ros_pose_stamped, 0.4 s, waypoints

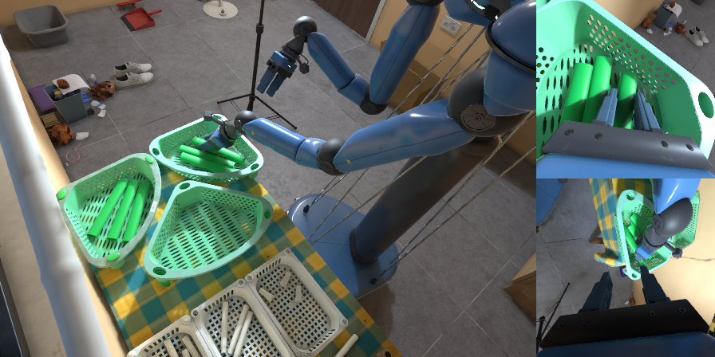R 430 -228 211, 42 43 -80, 57 56 60, 50. L 617 -117 31, 61 -20 -77, -30 -95 1, 32. Base. Camera 457 650 922, -7 -58 -81, -99 -6 13
right_pose: {position: {x: 0.4297, y: -0.2284, z: 0.2107}, orientation: {x: 0.364, y: 0.875, z: 0.295, w: 0.120}}
right_gripper: {position: 0.0498}
left_pose: {position: {x: 0.6170, y: -0.1165, z: 0.0306}, orientation: {x: 0.929, y: -0.142, z: 0.336, w: 0.055}}
left_gripper: {position: 0.0315}
base: {forward: 0.0000, left: 0.0000, turn_left: 0.000}

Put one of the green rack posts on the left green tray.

right_pose: {position: {x: 0.4297, y: -0.2282, z: 0.2105}, orientation: {x: 0.365, y: 0.875, z: 0.295, w: 0.120}}
left_pose: {position: {x: 0.6185, y: -0.0809, z: 0.1254}, orientation: {x: 0.940, y: 0.079, z: 0.325, w: 0.073}}
left_gripper: {position: 0.0286}
